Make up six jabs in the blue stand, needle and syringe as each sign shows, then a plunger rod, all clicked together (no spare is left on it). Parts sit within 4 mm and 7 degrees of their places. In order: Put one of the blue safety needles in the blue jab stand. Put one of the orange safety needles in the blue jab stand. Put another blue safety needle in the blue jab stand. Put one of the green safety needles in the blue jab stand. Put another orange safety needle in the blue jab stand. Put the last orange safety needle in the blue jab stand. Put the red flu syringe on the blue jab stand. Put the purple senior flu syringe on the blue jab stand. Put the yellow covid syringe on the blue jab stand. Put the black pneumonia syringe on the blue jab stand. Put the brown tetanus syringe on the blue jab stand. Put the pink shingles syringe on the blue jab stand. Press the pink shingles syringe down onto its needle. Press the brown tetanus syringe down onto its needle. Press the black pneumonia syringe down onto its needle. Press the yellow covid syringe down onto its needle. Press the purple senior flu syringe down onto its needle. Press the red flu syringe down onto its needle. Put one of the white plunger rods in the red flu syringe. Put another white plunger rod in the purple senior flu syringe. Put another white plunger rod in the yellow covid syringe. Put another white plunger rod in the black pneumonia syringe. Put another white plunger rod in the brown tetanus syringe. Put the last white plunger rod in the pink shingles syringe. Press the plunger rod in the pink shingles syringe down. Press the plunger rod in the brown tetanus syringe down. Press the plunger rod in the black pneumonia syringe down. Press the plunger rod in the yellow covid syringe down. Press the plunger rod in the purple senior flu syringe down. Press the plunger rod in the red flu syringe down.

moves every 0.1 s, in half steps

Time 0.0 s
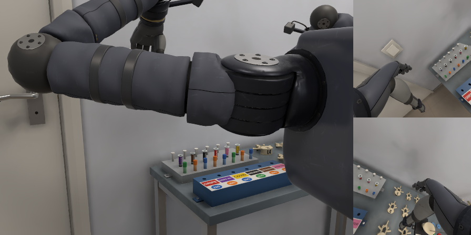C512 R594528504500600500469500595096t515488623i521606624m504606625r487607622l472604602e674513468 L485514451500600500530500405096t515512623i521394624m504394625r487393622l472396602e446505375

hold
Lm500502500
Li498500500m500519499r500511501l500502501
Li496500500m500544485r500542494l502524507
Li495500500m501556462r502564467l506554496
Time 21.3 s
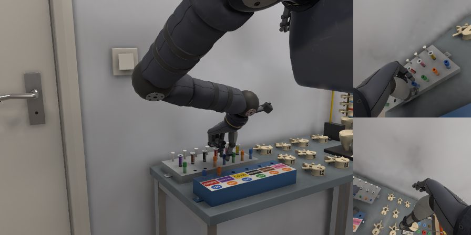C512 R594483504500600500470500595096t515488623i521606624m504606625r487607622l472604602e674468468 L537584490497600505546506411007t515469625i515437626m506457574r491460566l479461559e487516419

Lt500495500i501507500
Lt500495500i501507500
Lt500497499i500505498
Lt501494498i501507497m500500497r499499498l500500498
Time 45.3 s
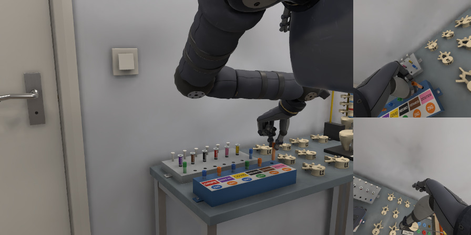C512 R594483504500600500469500595096t515488623i521606624m504606625r487607622l472604602e674468468 L574572479497600505546506411001t515466625i516444626m506456568r490459560l479460555e510516430

hold
L494510501498500496500
L492520502497500493500
L494522501
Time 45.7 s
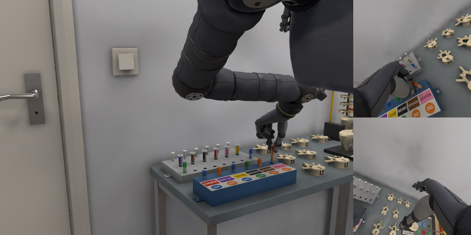C512 R594483504500600500469500595096t515488623i521606624m504606625r487607622l472604602e674468468 L573575479500600504546503411001t515466625i516444626m506456568r490459560l479460555e509517429

L497518501
hold
L500504500
hold
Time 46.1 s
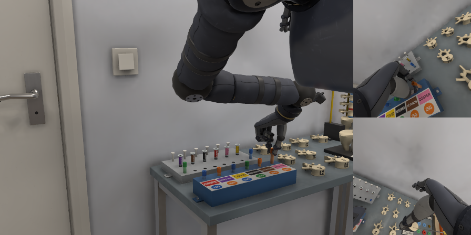C512 R594483504500600500470500595096t515488623i521606624m504606625r487607622l472604602e674468468 L573577479500600504546503411001t515466625i516444626m506456568r490459560l479460555e509518428

hold
L500512500
L500524500t500495499i501505499
L500530500t500498500i500502500
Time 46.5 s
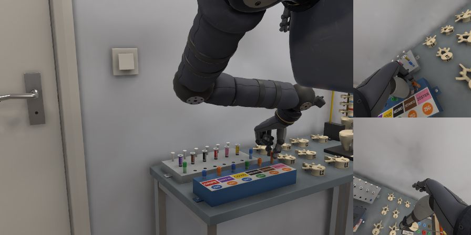C512 R594483504500600500470500595096t515488623i521606624m504606625r487607622l472604602e674468468 L573580480500600504546503411001t515466625i516443626m506456568r490459560l479460555e509519427

L500526500t500501500i500499500
L501516498t500502500i500498500
Lt500503499i500497499
Lt500504500i499496500
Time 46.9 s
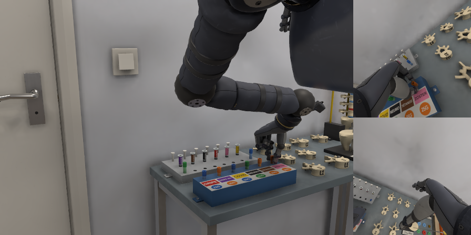C512 R594483504500600500469500595096t515488623i521606624m504606625r487607622l472604602e674468468 L573583479500600504546503411005t515468625i516441626m506456568r490459560l479460555e510521426

L498500499t500506499i499492499m500500502r500500502l500500502
Lt500503500i499494500m500501503
Li500496499m500500505r500500503
L500500500m500501503l500500502
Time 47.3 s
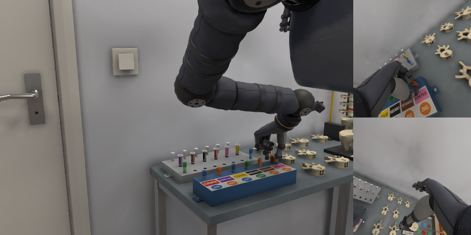C512 R594483504500600500469500595096t515488623i521606624m504606625r487607622l472604602e674468468 L573583479500600504546503411011t515472625i515435625m507457572r490459563l478460557e510521426

Lt501499500m500500502r500500502
Lm500500501r500500502l500500502
Lt500499500
Lm500499501
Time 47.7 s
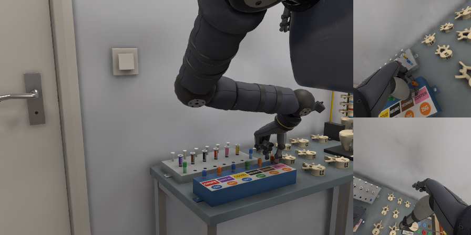C512 R594483504500600500469500595096t515488623i521606624m504606625r487607622l472604602e674468468 L573583479500600504546503411011t515472625i515435625m507457573r490459565l478460559e510521426

Lr500501501
Ll501501501
L500490500t500504500i500497500
L500476500e494484510
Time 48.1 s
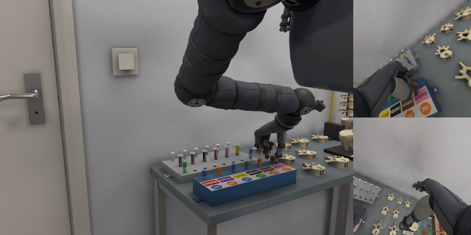C512 R594483504500600500469500595096t515488623i521606624m504606625r487607622l472604602e674468468 L573583479500600504546503411012t515472625i515434625m507456574r490460566l479461560e510521426

L492464505t500503500
L479460511
L454468525
L428484540
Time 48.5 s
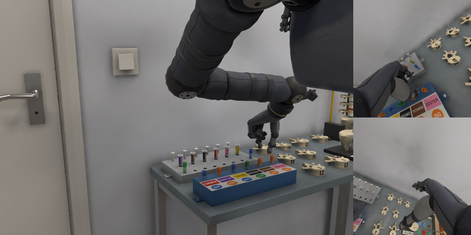C512 R594483504500600500469500595096t515488623i521606624m504606625r487607622l472604602e674468468 L566575483500600504546503411016t515475625i515432625m507456574r490460566l479461560e505516428

L412496551502500501500
L404500556502500504500e446474492
L404500556e449472494
L405500554e454476490
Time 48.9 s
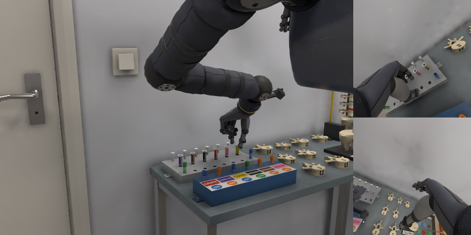C512 R594483504500600500470500595096t515488623i521606624m504606625r487607622l472604602e674468468 L545575495498600504546505411016t515475625i515432625m507456574r490460566l479461560e493511426

L415504549502500501500e464484489
L433510539e476490492
L456514525
L478512512
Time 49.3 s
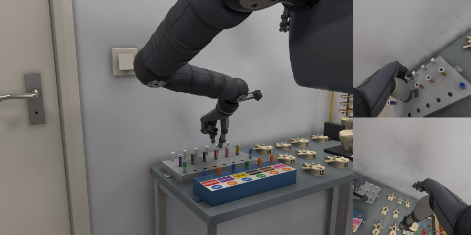C512 R594483504500600500470500595096t515488623i521606624m504606625r487607622l472604602e674468468 L532577503498600505546505411016t515475625i515432625m507456574r490460566l479461560e487509425

L493508503
L500504500
hold
hold
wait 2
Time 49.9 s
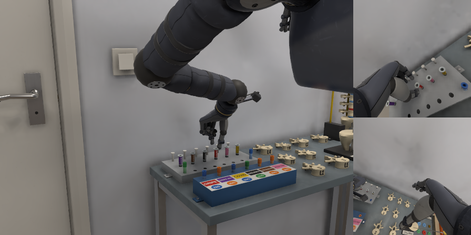C512 R594483504500600500469500595096t515488623i521606624m504606625r487607622l472604602e674468468 L532578503498600505546506411016t515475625i515432625m507456574r490460566l479461560e487509424

L500516500
L500530500
L501538498
L500536500t500494500i499503500
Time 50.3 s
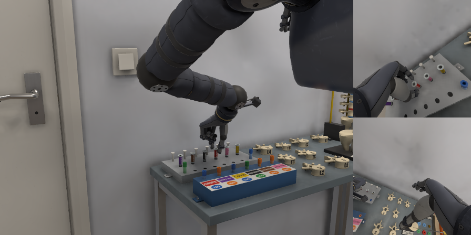C512 R594483504500600500469500595096t515488623i521606624m504606625r487607622l472604602e674468468 L532582503498600505546506411016t515475625i515432625m507456574r490460566l479461560e489512424

L500522500t500493500i499504500
L500508500i500504500
L500502500t500494500i500505500
Lt500495500i500505500
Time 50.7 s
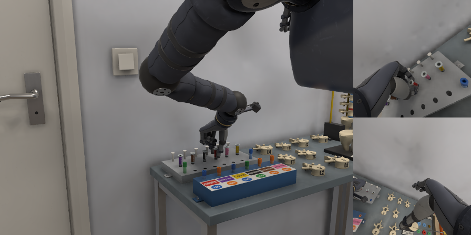C512 R594483504500600500469500595096t515488623i521606624m504606625r487607622l472604602e674468468 L532586503498600505546506411007t515468625i515436625m507456574r490460566l479461560e490513424

Lt500495500i500505500
Lt500495500i501505500
Lt500495500i501505500
Lt500497499i500502499
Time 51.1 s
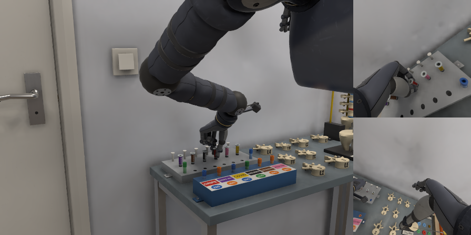C512 R594483504500600500469500595096t515488623i521606624m504606625r487607622l472604602e674468468 L532586503498600505546506411000t515463625i516440626m507456574r490460566l479461560e490513424

Lt501493497i501506497m500500498r500500498l500499498
Li501507497m500500497r500500497l501500497
Lt501492497i501508498m500500497
Lm500500497r500500497l501500497
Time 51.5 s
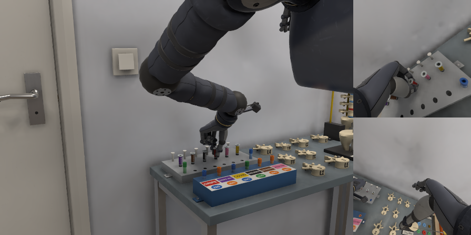C512 R594483504500600500469500595096t515488623i521606624m504606625r487607622l472604602e674468468 L532586503498600505546506411000t515463624i516441625m507456572r490460564l479461557e490513424

Lm500500497r500500497
Lm500500497l500500498
L500498500m500500497r500500497l500500498
L500484500
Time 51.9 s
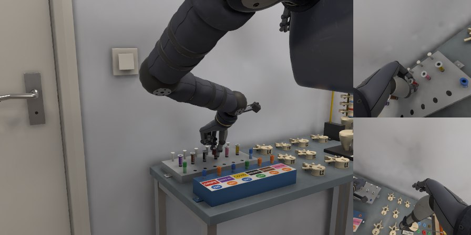C512 R594483504500600500469500595096t515488623i521606624m504606625r487607622l472604602e674468468 L532586503498600505546506411000t515462624i516441625m507456568r490460561l479461555e490513424

L499466497m500500497r500499498l500499498
L497442493e476470504
L493426484e466462502
L483426459m500500498r500499499l500499499e450466485
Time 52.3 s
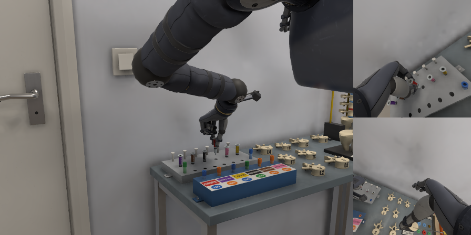C512 R594483504500600500469500595096t515488623i521606624m504606625r487607622l472604602e674468468 L532577502498600506546506411000t515462624i516441625m507456566r490459559l479460553e485508424

L474442432e437476465
L464466414e434486452
L460484405r500499499e434492443
L459496399e439494439
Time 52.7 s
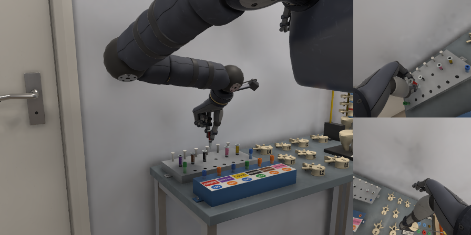C512 R594483504500600500469500595096t515488623i521606624m504606625r487607622l472604602e674468468 L525566484498600506546506411000t515462624i516441625m507456564r490459558l478459552e471504414

L462500399
L467506397
L474506401
L484506417
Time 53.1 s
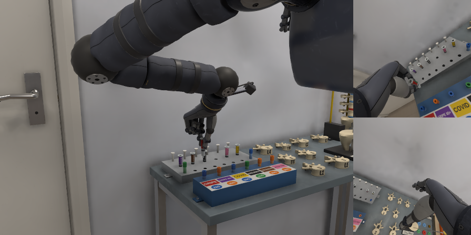C512 R594483504500600500469500595096t515488623i521606624m504606625r487607622l472604602e674468468 L518566465498600506546506411000t515462624i516441625m507456564r490458557l478459552e460504399

L492506436e482498465
L498504461
L500502481
L501502491
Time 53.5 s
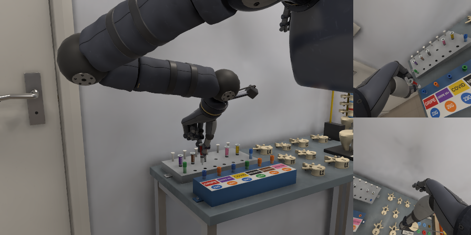C512 R594483504500600500469500595096t515488623i521606624m504606625r487607622l472604602e674468468 L517567453498600506546506411000t515462624i516441625m507456564r490458557l478459552e457504394

hold
hold
hold
hold
L504508490506500501500
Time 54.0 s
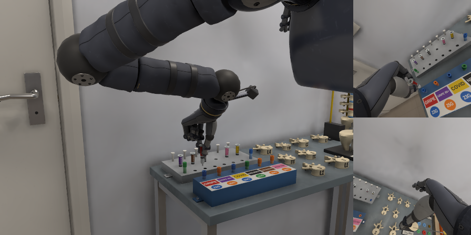C512 R594483504500600500469500595096t515488623i521606624m504606625r487607622l472604602e674468468 L517568452498600505546506411000t515462624i516441625m507456564r490458557l478459552e457504393

L509518482510500504500
L508522484508500503500
L503522492
hold
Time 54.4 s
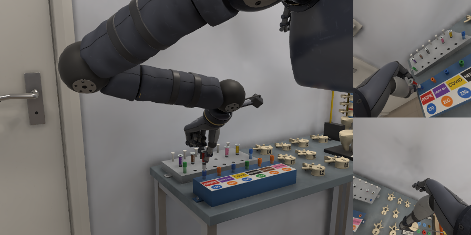C512 R594483504500600500469500595096t515488623i521606624m504606625r487607622l472604602e674468468 L518572450496599510546511412000t515462624i516441625m507456564r490458557l478459552e458508392

L500506500
hold
hold
Lt501495499i501506498
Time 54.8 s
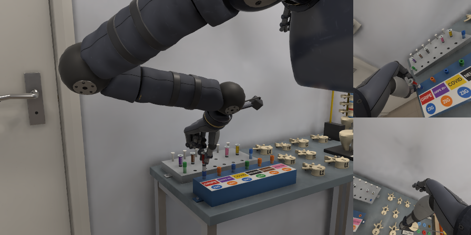C512 R594483504500600500469500595096t515488623i521606624m504606625r487607622l472604602e674468468 L518572450496599510546511412000t515462624i516441625m507456564r490458557l478459552e458508392

L500502500t500498500i500502500
Lt500501500i500499500
Lt500502500i500498500
Lt500503500i500497500
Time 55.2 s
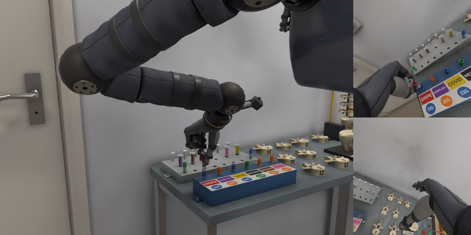C512 R594483504500600500469500595096t515488623i521606624m504606625r487607622l472604602e674468468 L518573450496599510546511412002t515464625i516440626m507456564r490458557l478459552e458508392

Lt500504500i499496500
Lt500510500i499492500m500501505r500501504l500501503
Lm500500504
Li500496500m500500504
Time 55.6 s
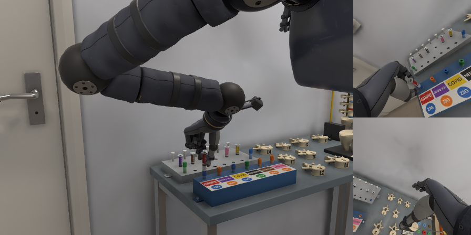C512 R594483504500600500469500595096t515488623i521606624m504606625r487607622l472604602e674468468 L518573450496599510546511412014t515473625i515432626m507456568r490459561l478460555e458508392

Lm499500502r500500502l500500502
Lm499500502r500500502
Lm500500502l500500502
Lm500500502r500500502
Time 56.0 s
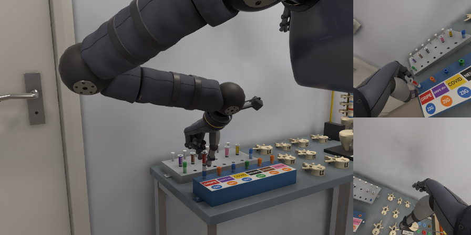C512 R594483504500600500469500595096t515488623i521606624m504606625r487607622l472604602e674468468 L518573450496599510546511412016t515475625i515432626m506456570r490459563l478460556e458508392

Lm500500502r500500502l500500502
Lm500500502
L499494502m500500502r500501502l501501502
L496478507m500500502
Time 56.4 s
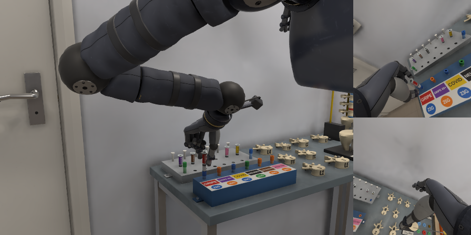C512 R594483504500600500469500595096t515488623i521606624m504606625r487607622l472604602e674468468 L518572450496599510546511412016t515475625i515432626m506457572r490460565l478461559e458508392

L495462511m500500502e492478509
L494448513e491470511
L486452529
L475472560497500501500
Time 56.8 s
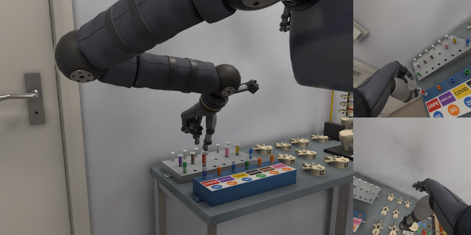C512 R594483504500600500469500595096t515488623i521606624m504606625r487607622l472604602e674468468 L515562455496599510546511412016t515475625i515432626m507457574r490460566l479461559e457503393

L463496585496500500500
L458514598494500499500e505482529
L456528600495500497500e512490533
L459540597497500498500e518502532
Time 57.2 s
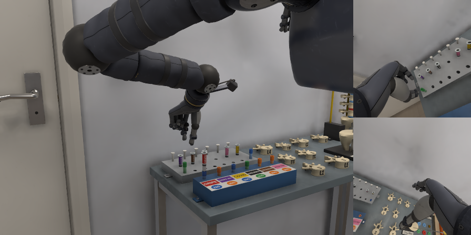C512 R594483505500600500470500595096t515488623i521606624m504606625r487607622l472604602e674468468 L506566476497600506546506411016t515475625i515432626m507457574r490460566l479461559e458499399

L464548581e523512531
L475552555
L488548530
L495534511
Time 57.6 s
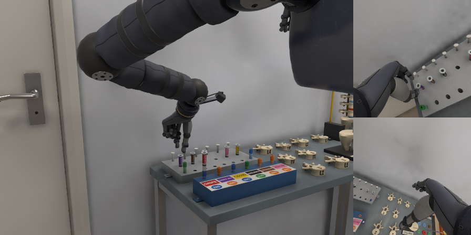C512 R594483505500600500470500595096t515488623i521606624m504606625r487607622l472604602e674468468 L502576487498600505546506411016t515475625i515432626m507457574r490460566l479461559e463503405

L499518502
L500506500
hold
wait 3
L501516498
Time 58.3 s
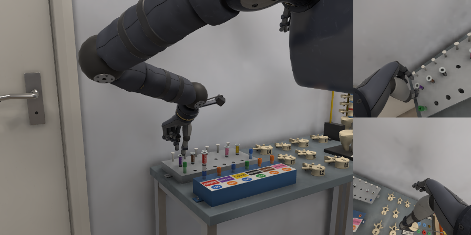C512 R594483504500600500469500595096t515488623i521606624m504606625r487607622l472604602e674468468 L501578487497600506546506411016t515475625i515432626m507457574r490460566l479461559e463504405

L500532500
L500538500
L500534500t500495500i500505500
L498524499t500494500i500506500
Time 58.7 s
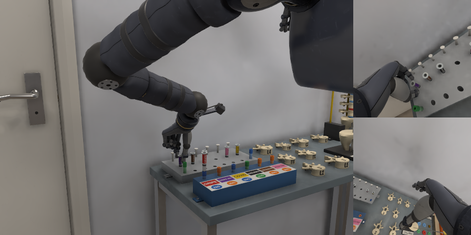C512 R594483504500600500469500595096t515488623i521606624m504606625r487607622l472604602e674468468 L501585487497600505546506411015t515474625i515432626m507457574r490460566l479461559e466508405

Li500506500
L500500500t500495500i500507500
L503500499t500495500i501506500
Lt500495500i501507500
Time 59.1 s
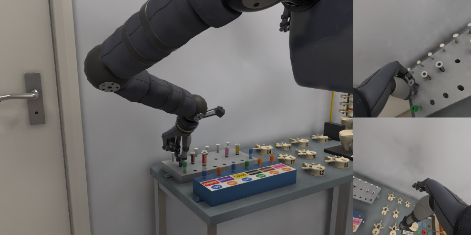C512 R594483504500600500469500595096t515488623i521606624m504606625r487607622l472604602e674468468 L501586487497600506546506411003t515467625i516441626m507457574r490460566l479461559e466508405

Lt500495500i501507500
Lt500498499i500503499
Lt501494498i501507497m500500499r500500499l500500499
Lt501492497i501508496m500500497r500500497l500500497
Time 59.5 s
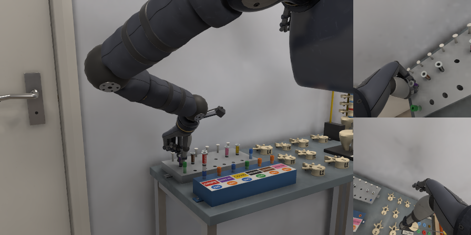C512 R594483504500600500469500595096t515488623i521606624m504606625r487607622l472604602e674468468 L502586487497600506546506411001t515467625i516444627m506457574r490460566l479461559e466508405

Lt501488497i501507497l501500497
Lt501488497i501509497m500500497r500500497
Lt501490498m500500497r500500497l501499498
hold
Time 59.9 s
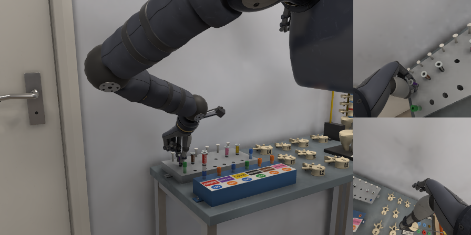C512 R594483504500600500469500595096t515488623i521606624m504606625r487607622l472604602e674468468 L501586487497600506546506411000t515464624i516443626m507456571r491460562l479461556e466508405

Li502511497m500500497r500500497l500500498
L500496500m500500497l500500498
L500484500e495486504
L500468500m500500497r499499499l500499499
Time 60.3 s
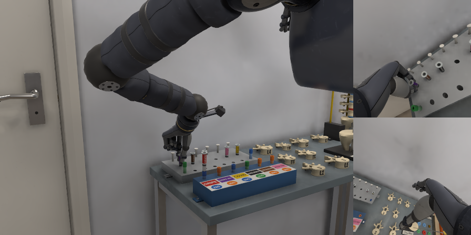C512 R594483504500600500469500595096t515488623i521606624m504606625r487607622l472604602e674468468 L502585487497600506546506411000t515465625i516444627m507456567r491460559l479460553e465507405

L502444497
L508424491
L524424473m500499499r500499499l500499499
L544442452e486478496
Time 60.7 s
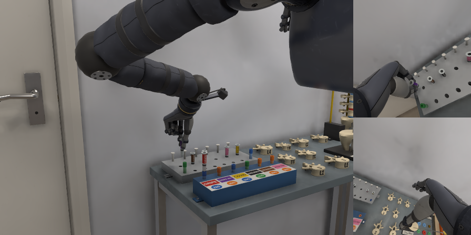C512 R594483504500600500469500595096t515488623i521606624m504606625r487607622l472604602e674468468 L503572486497600506546507411000t515465625i516444627m507456565r490459559l479459553e462502404

L559466435
L567486426
L569500423
L567504426e516524505
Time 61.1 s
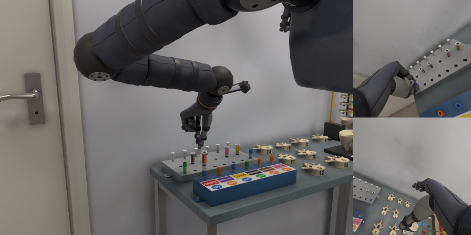C512 R594483504500600500470500595096t515488623i521606624m504606625r487607622l472604602e674468468 L518566469497600506546506411000t515465625i516444626m507455564r490459558l478459552e462504403

L554504440e516518508
L540506454e513516506
L525506471
L513504482
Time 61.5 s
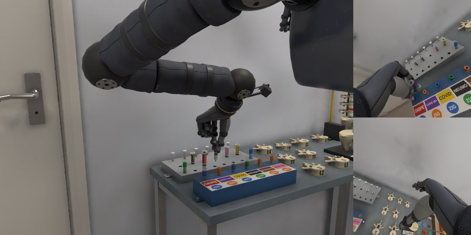C512 R594483504500600500469500595096t515488623i521606624m504606625r487607622l472604602e674468468 L527567459497600506546506411000t515465625i516444626m507455564r490459558l478459552e465507404

L504500493498500499500
L501500498t502490497r500499499
hold
hold
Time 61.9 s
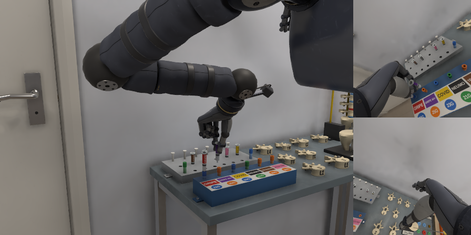C512 R594483504500600500469500595096t515488623i521606624m504606625r487607622l472604602e674468468 L527567458498600505546506411000t515465625i516444627m507455564r490458557l478459552e465508404

hold
L503510495496500500500
L506518490492500497500
L507520493
